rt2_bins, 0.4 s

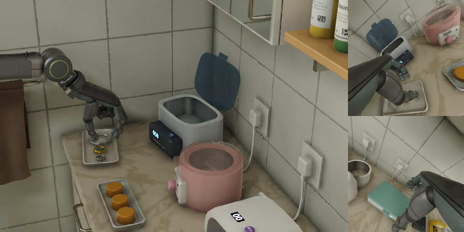R 687 -495 233, 0 0 -100, 100 0 0, 114, tips 18 -13 147, 25 124 148, 5 125 149, -15 125 145, -33 123 122. L 532 741 92, 0 0 -100, -100 -8 0, 39, tips 18 -27 148, 28 -83 149, 7 -84 149, -12 -47 79, -25 -46 71. Camera 259 -654 862, 29 84 -45, 95 -32 0

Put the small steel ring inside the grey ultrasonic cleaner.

0 128 128 128 128 128 128 0 128 128 128 128 128 128 128 128 128 128 128 128 128 128 128 123 136 111 128 128 129 168 128 128 128 128 128 128 128 128 128 128 128 128 128 128 128
